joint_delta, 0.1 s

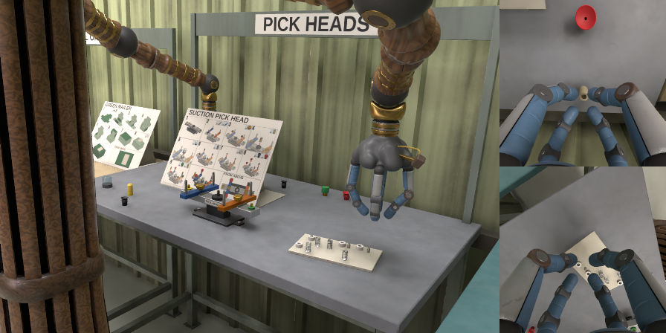R joints 95 84 -117 116 72 -68 -82, 446 -553 139, 0 0 -100, -32 95 0, 32, tips 0 -26 179, 27 0 179, 0 26 179, -26 0 179. L joints 31 72 -103 42 86 -68 -28, 847 369 57, 0 0 -100, -74 67 0, 30, tips 0 25 179, 24 0 179, 0 -24 179, -24 0 179. Torso joints 532. Base. Camera -524 -940 507, 76 60 -26, 63 -78 3

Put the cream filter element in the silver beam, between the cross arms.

R500500500500500500500499i500500500m500500500r500500501 L494492503485498505492501t500500500i501500500m500499500r500500500 B500500500
